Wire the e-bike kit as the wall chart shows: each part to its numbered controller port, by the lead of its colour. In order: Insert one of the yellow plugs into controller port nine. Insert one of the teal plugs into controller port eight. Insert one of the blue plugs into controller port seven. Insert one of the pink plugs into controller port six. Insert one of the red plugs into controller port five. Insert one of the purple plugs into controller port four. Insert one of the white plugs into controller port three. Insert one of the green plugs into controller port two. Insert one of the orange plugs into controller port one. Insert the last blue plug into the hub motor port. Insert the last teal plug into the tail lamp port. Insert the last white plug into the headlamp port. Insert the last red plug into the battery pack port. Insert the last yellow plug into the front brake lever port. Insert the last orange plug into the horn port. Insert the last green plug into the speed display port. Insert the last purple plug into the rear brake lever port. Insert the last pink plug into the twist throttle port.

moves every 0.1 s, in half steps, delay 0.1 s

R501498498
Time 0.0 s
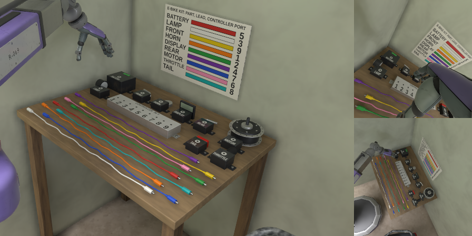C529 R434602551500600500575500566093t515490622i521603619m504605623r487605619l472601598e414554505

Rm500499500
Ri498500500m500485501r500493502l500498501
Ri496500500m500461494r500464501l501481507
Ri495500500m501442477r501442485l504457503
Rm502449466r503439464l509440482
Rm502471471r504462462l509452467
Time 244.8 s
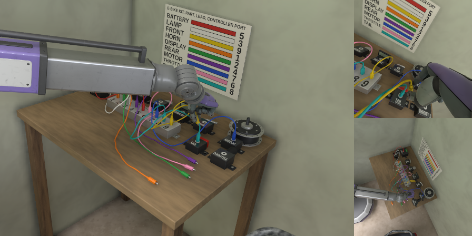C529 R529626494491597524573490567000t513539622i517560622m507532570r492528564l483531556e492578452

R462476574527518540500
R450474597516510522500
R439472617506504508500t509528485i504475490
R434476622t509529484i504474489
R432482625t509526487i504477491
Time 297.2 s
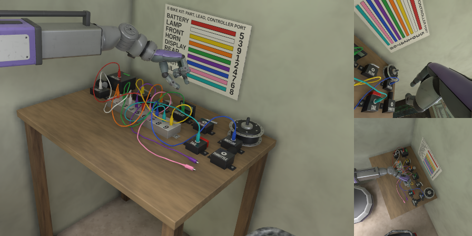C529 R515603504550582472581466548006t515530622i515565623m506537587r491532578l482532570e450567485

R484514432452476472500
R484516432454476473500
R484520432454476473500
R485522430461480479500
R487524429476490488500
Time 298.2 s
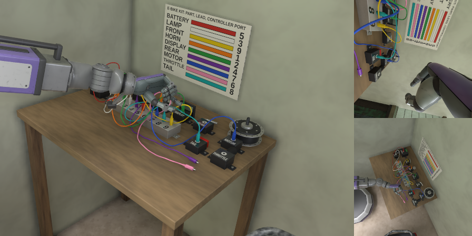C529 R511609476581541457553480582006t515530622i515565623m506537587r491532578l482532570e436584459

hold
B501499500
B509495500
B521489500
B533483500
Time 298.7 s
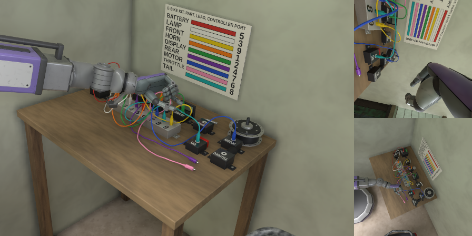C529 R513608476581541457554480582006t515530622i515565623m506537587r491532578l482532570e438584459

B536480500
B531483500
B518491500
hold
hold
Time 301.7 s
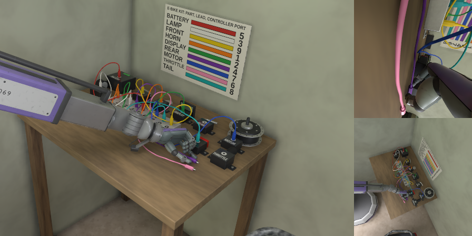C529 R529659480571550451556502583006t515530622i515565623m506537587r491532578l482532570e461618468

R501500498
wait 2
Rt501502500i501497499
Rt501504500i501495499
Ri500498500
Rt501504500i500502500
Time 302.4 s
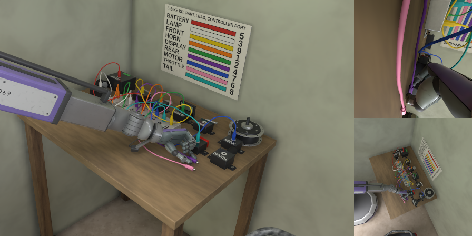C529 R529659480571550451556502583002t515532622i516563622m506537587r491532578l482532570e461618468

Rt501504500i500501500
Ri500498500
Rt500504500i500499500
Rt501504500
Rt501504500i501498500
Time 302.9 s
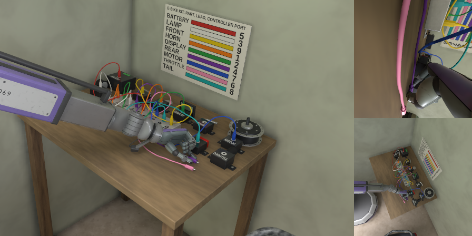C529 R529659480571550451556502583000t514536622i516563622m506537587r491532578l482532570e461618468

Rt501501500i500499500
Rt502509496i502490498m500499498r500499498l501500499
Rt503517492i503481495m501498496r500499496l501499496
Rt504523489i504476492m501498496l502499496
Rm501498496r500499496l502499496
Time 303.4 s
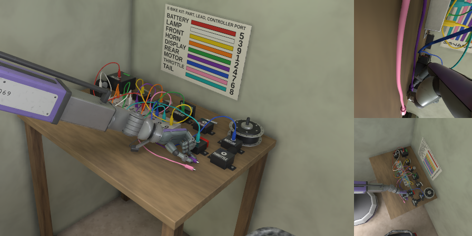C529 R529659480571550451556502583000t515538622i516561622m506536584r491531576l482532567e461618468

Rt503524489i504477492m500498496r500499496l502500496
Rm500498496r500499496l501499496
Rm500498496r500499496l501499496
Rm500499496r500499496l500499496
hold
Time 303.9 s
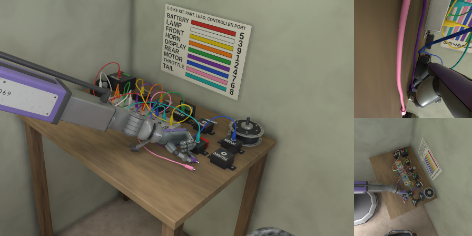C529 R529659480571550451556502583000t514539622i516560622m507534581r492529571l484530561e461618468

R499498497t505527486i505473489m500499496r500499496
R501484498t505529485i505470488m500499496r500500496l500501499
R500464500501500503500t505526487i505473490m500499496r500500496l501501499
R503438505510504507500t504518492i503482494m500499496r500500496l501501498
R505418510522510516500t504516494i501489497m500499496r500500496
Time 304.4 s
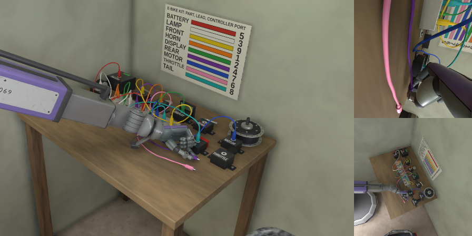C529 R529654480570551451556502583000t513538622i517559622m507533575r492529566l483531557e461615468

R511408518532514525500m500499496
R515404526541516530500l500500501
R518410535544516533500t504516493m500500498
R520414542546516534500
R523422552546516534500t505518492i502486496
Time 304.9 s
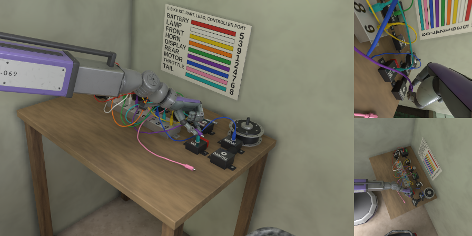C529 R531633487549579464567492573000t513538622i516560622m507532571r492529564l483531556e468590469

R526430557548518534500t505521491i502483495
R529440566548518534500t506524489i503480493
R532452571546518534500t506527487i504478492
R532468576546518534500t507529485i505475490
R534486576546518534500t507532482i505472488
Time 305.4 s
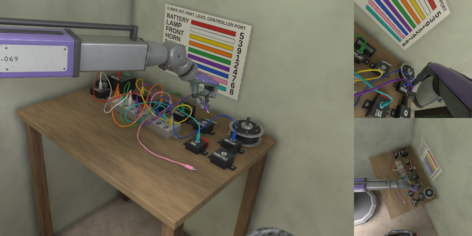C529 R537619505519598494581488558000t514538622i516559622m507532570r492529564l483531556e484571475

R532508576546518534500
R530530571546518534500
R525554559548518534500t507531483
R521574545547516532500
R516582528540516527500
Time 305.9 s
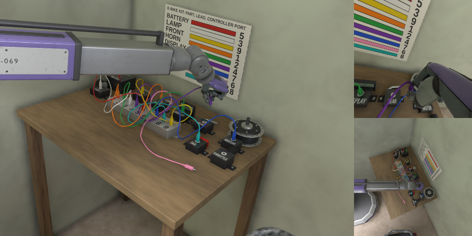C529 R544625524491594532591495541000t514539622i517560622m507532570r492529564l483531556e501575481

R510580516531512521500
R503568505517508512500
R499552502
R498530499
Rt504524489i503477491
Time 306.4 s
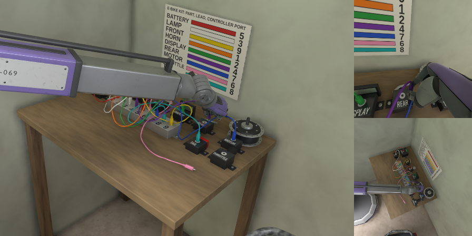C529 R545642528482585549594500533000t514539622i517560622m507532570r492529564l483531556e508594480

Rt503516494i501485495m500500499
hold
Ri502486496
hold
hold
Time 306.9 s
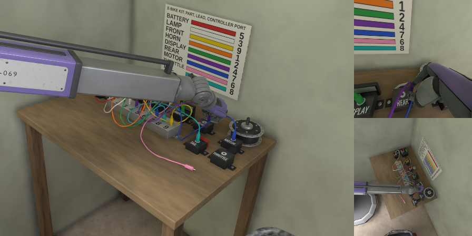C529 R545642528483585549594500533000t512538622i516560622m507532570r492529564l483531556e507595480

hold
hold
hold
R499498497502500501500
hold
hold
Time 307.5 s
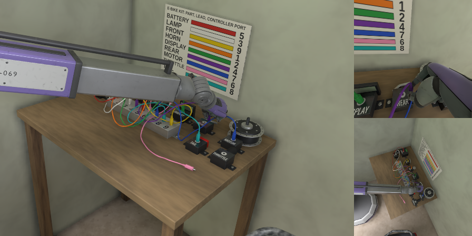C529 R545642528482585549594500533000t512538622i517559622m507532570r492529564l483531556e507595480

hold
R496502511498500506500
R492506525497500510500
R488508530
R489508522
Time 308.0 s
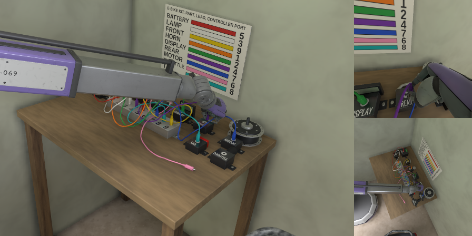C529 R544644531479585548594504533000t512538622i517559622m507532570r492529564l483531556e508595482

R493508510
R497508503502500501500
R498508499
R499506497
R499506497
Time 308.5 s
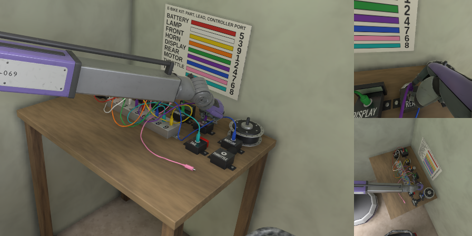C529 R543646534478584549594505533000t512538622i517559622m507532570r492529564l483531556e508598485

R501508498t505520492i502483494
R500510500t505523490i502480493
R498512499t505525488i503477491
Rt506528487i504475490
Rt506531484i505472488
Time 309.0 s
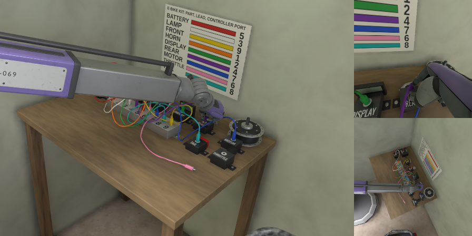C529 R543646534479584549594504533000t512538622i516559622m507532570r492529564l483531556e508598485

Rt507532483i506471487
Ri505471487
hold
R500508500
R500500500
